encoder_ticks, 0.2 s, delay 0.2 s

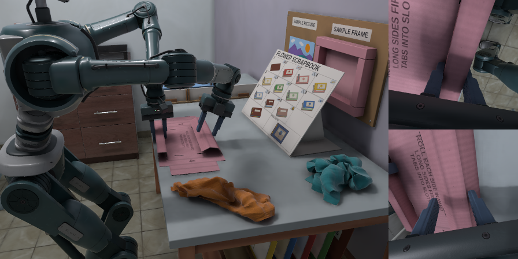R joints 90 10 -108 59 -63 87 -40, 491 -52 47, -36 4 -93, 93 -7 -36, 50. L joints 109 9 -129 116 -88 50 6, 334 27 13, 3 -1 -100, -100 7 -3, 29. Torso joints 347. Base. Camera 205 -1023 503, 22 89 -41, 97 -25 -2
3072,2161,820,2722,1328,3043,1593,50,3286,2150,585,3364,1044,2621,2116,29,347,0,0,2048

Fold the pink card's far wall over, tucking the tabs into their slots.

3059,2135,815,2656,1313,3043,1558,49,3269,2146,575,3349,1044,2616,2115,24,346,0,0,2048
